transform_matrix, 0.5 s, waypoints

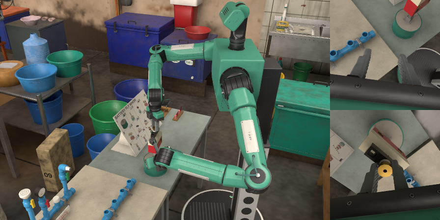R 459 38 304, 1 0 -100, -60 80 -1, 25. L 444 345 305, 30 -64 -70, -91 -42 -1, 50. Base. Camera 337 1480 1277, 4 -86 -51, -100 -5 0
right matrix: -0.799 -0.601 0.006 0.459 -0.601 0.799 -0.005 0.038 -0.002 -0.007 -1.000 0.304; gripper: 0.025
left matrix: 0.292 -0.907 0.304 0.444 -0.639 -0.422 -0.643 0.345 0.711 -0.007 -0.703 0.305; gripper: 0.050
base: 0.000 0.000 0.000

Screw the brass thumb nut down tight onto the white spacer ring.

right matrix: -0.858 0.513 0.005 0.459 0.513 0.858 0.001 0.037 -0.004 0.003 -1.000 0.303; gripper: 0.000
left matrix: 0.292 -0.907 0.305 0.444 -0.639 -0.422 -0.643 0.345 0.711 -0.007 -0.703 0.305
